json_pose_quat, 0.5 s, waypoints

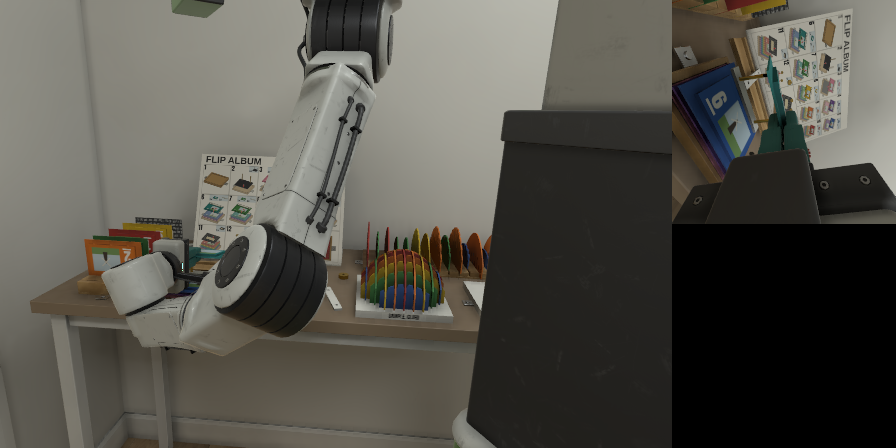R 642 178 80, 83 -54 -13, 11 -7 99, 7. Base. Camera -217 330 372, 84 -49 -25, -49 -87 4
{"arm": {"position": [0.642, 0.178, 0.080], "rotation": [0.582, 0.660, 0.357, 0.314], "gripper": 0.007}, "base": [0.000, 0.000, 0.000]}

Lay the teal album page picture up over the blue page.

{"arm": {"position": [0.643, 0.177, 0.073], "rotation": [0.582, 0.660, 0.356, 0.315], "gripper": 0.000}}
